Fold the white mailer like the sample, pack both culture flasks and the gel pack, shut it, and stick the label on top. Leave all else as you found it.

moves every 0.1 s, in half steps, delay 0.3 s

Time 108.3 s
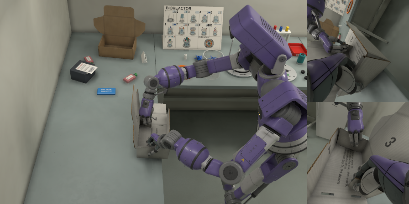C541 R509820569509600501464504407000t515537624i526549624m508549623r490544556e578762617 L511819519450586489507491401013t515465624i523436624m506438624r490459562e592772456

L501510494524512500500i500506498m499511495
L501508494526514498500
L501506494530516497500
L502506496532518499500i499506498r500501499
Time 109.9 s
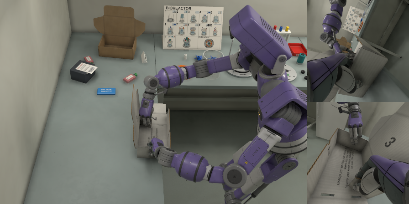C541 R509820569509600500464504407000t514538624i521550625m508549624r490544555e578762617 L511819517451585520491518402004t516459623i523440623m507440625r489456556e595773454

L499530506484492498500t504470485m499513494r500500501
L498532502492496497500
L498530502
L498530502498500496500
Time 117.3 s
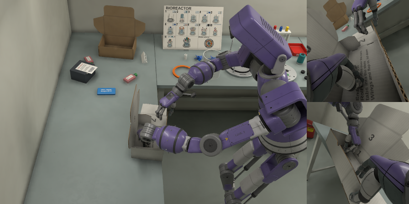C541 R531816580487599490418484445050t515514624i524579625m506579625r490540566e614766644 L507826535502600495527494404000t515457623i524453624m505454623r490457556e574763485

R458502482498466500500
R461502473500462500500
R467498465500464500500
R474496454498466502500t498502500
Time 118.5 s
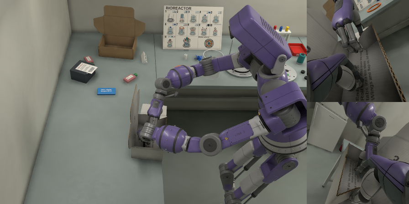C541 R518815559495599484464483408051t513513624i524579625m506579625r490540566e589766627 L507826535502600494527494404000t515458623i524453624m505454623r490457556e574763485

R513502487
R502502498t502501500
R479490516494506501500t502500500
R463478532488512503500
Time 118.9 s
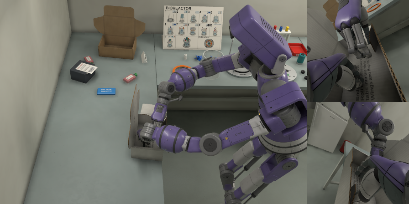C541 R523816552495598484464483408048t514516624i524579625m506579625r490540566e590766627 L507826535502600494527494404000t515458623i524453624m505454623r490457556e574763485

R462466546487518507500t501499500
R471458553487526507500t501499500
R487452549489530507500t500499500
R500450542489532507500t499497500i500502500m500502500
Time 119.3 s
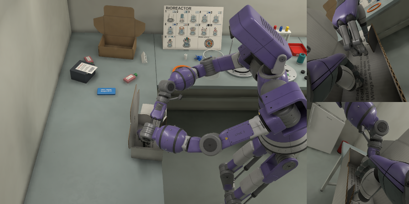C541 R520813555493598480461478411048t515516624i524579625m506579625r490540566e591766628 L507826535502600494527494404000t515458623i524453624m505454623r490457556e574763485

R511456537491532509500t499493500i500506500m500507500
R520464540491534509500m500506500
R527482550489532511500
R534496561487532513500
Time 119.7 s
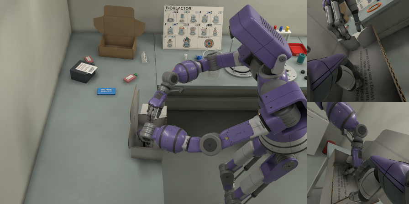C541 R517803564482595474445468423050t516515624i524580625m506579625r490540566e598763638 L507826535502600494527494404000t515458623i524453624m505454623r490457556e574763485

R539506569487532515500
R539510569489530515500
R536516565489528515500
R534522565490528517500
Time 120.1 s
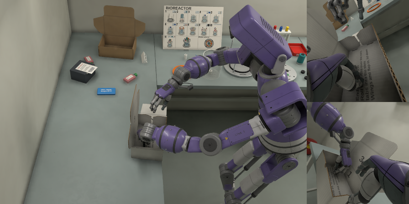C541 R522798575468591472431458441061t515509624i524585625m506585625r490540566e613761648 L507826535502600494527494404000t515458623i524453624m505454623r490457556e574763485

R534534565490530519500
R530544561490528521500
R530556560492526525500
R527560554492524527500
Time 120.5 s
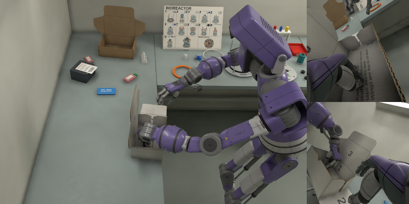C541 R530800590451583473427444461061t515509624i524585625m506585625r490540566e634764649 L507826535502600494527494404000t515458623i524453624m505454623r490457556e574763485

R524566546492524527500
R520570538492522527500
R515576527493520529500
R507574513495516529500
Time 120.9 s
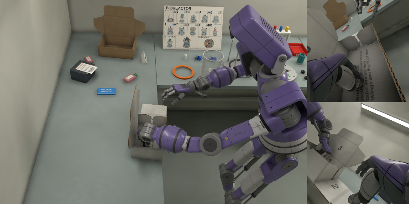C541 R536809602432571479433429479061t515509624i524585625m506585625r490540566e653774638 L507826535502600494527494404000t515458623i524453624m505454623r490457556e574763485

R502548502498508518500
hold
hold
hold
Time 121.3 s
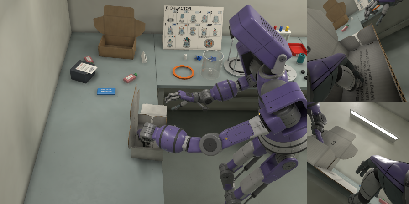C541 R540824609417554486447416491061t515509624i524585625m506585625r490540566e655783625 L507826535502600494527494404000t515458623i524453624m505454623r490457556e574763485

R476502502500502498500
R456504504
R446500505500502500500
R450494507
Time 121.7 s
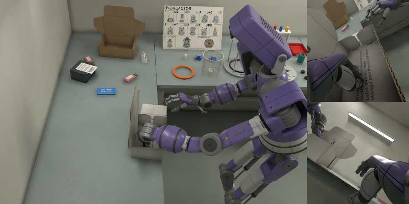C541 R540825608415551487450414492061t515509624i524585625m506585625r490540566e654784623 L506826535502600494527494404000t515458623i524453624m505454623r490457556e574763485

R468472503
R486450499500500498500
R493432493499500494500
R491420485501500488500
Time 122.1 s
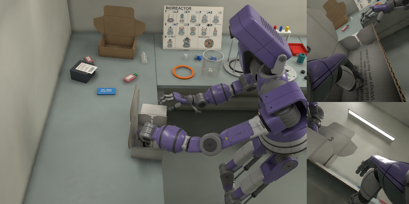C541 R530825610415551488450414493061t515509624i524585625m506585625r490540566e646786622 L506826535502600494527494404000t515458623i524453624m505454623r490457556e574763485

R487416473502500484500
R485418463502500482500
R481422452502500480500
R480432442504500480500
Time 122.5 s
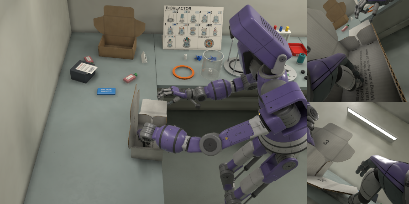C541 R528812608417555488445417493062t515508624i524585625m506585625r490540566e650785624 L506826535502600494527494404000t515458623i524453624m505454623r490457556e574763485

R480442434504500478500
R480452432504498476500t501502500
R481464429502498478500
R482474431502500480500t501502500
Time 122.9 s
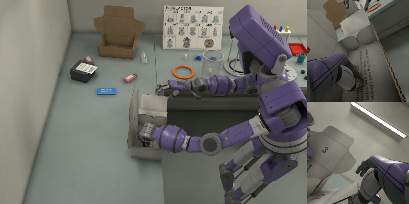C541 R525796598426566489434425491063t515507624i524585625m506585625r490540566e649788617 L506826535502600494527494404000t515458623i524453624m505454623r490457556e574763485

R484482433502500484500t501502500
R486490437501502488500e457508468
R486500437501512490500e464508461
R486508439501522490500e468508441
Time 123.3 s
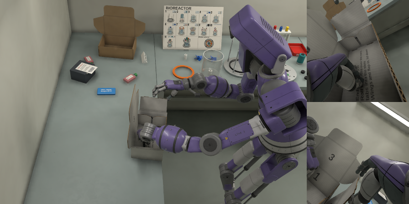C541 R522787584438578491423437489062t515508624i524585625m506585625r490540566e638794605 L506826535502600494527494404000t515458623i524453624m505454623r490457556e574763485

R485518449501524486500e470506437
R486526461500522482500e467500449
R485530471500520478500e461496468
R486534477498516474500t503500501e452492482
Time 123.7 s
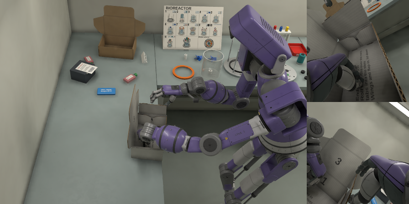C541 R520787571443582497418443495061t515509624i524585625m506585625r490540566e630796595 L506826535502600494527494404000t515458623i524453624m505454623r490457556e574763485

R484534483497508468500t503499501e442490499
R485532489497502464500e433484514
R488528501496494462500t503497500e433478538
R491524511497488466500e439474556
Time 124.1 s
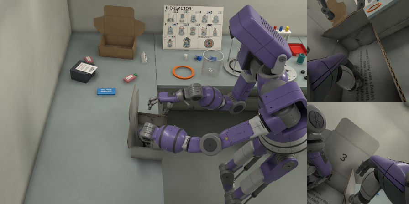C541 R519792564457590504410457508060t514511624i524585625m506585625r490540566e622795587 L506826535502600494527494404000t515458623i524453624m505454623r490457556e574763485

R493518511497486472500t501496500e449474555
R492514505500488480500e460478542
R492510501501488484500t500497500e470482525
R494512501499486484500
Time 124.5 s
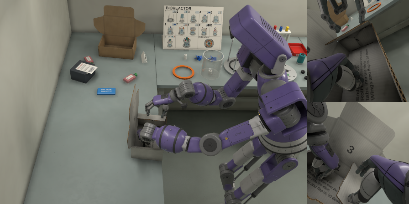C541 R517798564482598501402482506060t517510625i524585625m506585625r490540566e608791594 L506826535502600494527494404000t515458623i524453624m505454623r490457556e574763485

R494512505499478484500t499500500
R495514509501468486500
R493516513503464486500t498501500
R491514513503464488500
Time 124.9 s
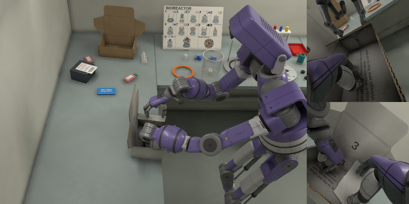C541 R517800564496600500400496496063t517507625i524586625m506585625r490540566e601787600 L506826535502600494527494404000t515458623i524453624m505454623r490457556e574763485

R491512515501462490500i500498500
R491510515501460492500
R493508515500460496500
R493508513500462500500i500498500
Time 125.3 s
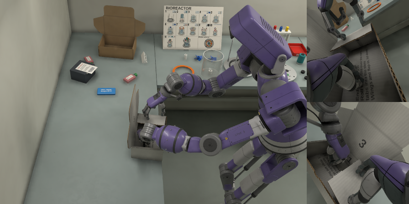C541 R517803566505600501404506472063t515508625i524586625m506585625r490540566e597783605 L506826535502600494527494404000t515458623i524453624m505454623r490457556e574763485

R491508513498462502500
R491508511496462504500
R491510509491464509500i500498500
R491514509487466511500t500501500
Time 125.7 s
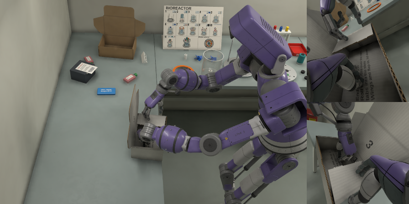C541 R516804570507600504417508445063t515508625i524586625m506585625r490540566e594780611 L506826535502600494527494404000t515458623i524453624m505454623r490457556e574763485

R491516507483470514500t500503500i500498500m500499500
R488518505479472516500t501508500i500496500m500496500r500500498
R488520503481472516500t501516498i499492499m500493499r500500497
R488520501487470515500t501520497i499489499m500491499r500500497
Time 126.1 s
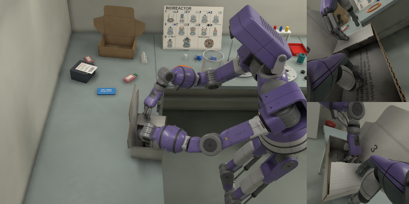C541 R514805571501600499434500425061t515508625i524584625m506584625r490540566e594778615 L506826535502600494527494404000t515458623i524453624m505454623r490457556e574763485

R488518499497468512500t501519496i499489499m500490499r500500497
R488518497507468511500t499493501i501501501m500501502r500500503
R489518495513470515500t499488502
R493520495516476519500t499487502i501505501m500505502
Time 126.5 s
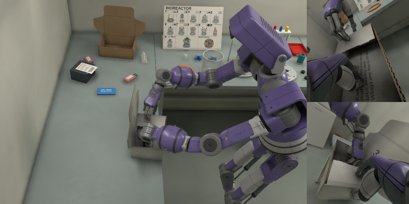C541 R512808572490598485453482413037t516524623i523576625m506576624r490540563e595778616 L506826535502600494527494404000t515458623i524453624m505454623r490457556e574763485

R496514496511488513500t500496500m500503501
Rm500502501
Rt500502500m500500499
Rm500499500
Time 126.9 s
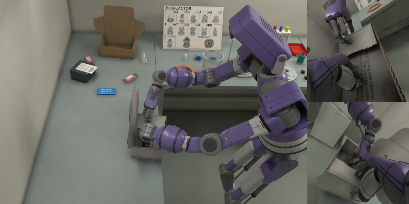C541 R510811571482598489475485404045t515516625i524576625m506577625r490540566e592776615 L506826535502600494527494404000t515458623i524453624m505454623r490457556e574763485

R498506500504500500500t500503500m500496500
R498512498513494509500t500504500i500498500m500498500
R498518498524490518500t500507499i499496499m500497499r500500498
R500520500528494521500
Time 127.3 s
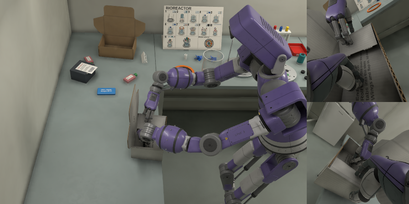C541 R510811571480597491477486404046t515517624i524577625m506577625r490540566e592776615 L506826535502600494527494404000t515458623i524453624m505454623r490457556e574763485

R502520500530498525500r500500497
R504522502528504525500i500498500
R504522502524508524500t500503500i500496501m500497500r500501499
R502526504516506517500
